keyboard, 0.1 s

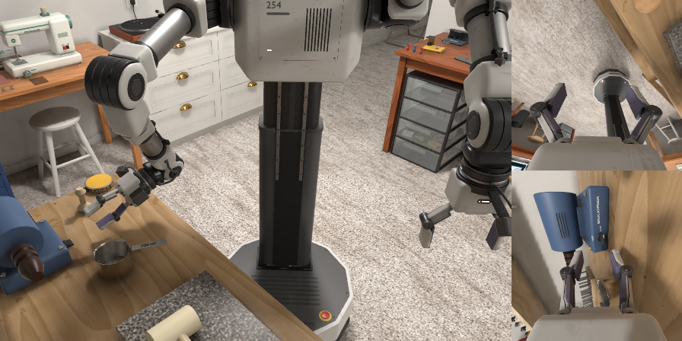R -395 673 794, -74 35 -57, 27 94 23, 46. L 326 483 498, 0 100 0, -100 0 5, 96. Camera 743, 0 56 83, 100 0 0

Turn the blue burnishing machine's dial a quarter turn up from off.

R> d7 r13 w5 z19 L> d1
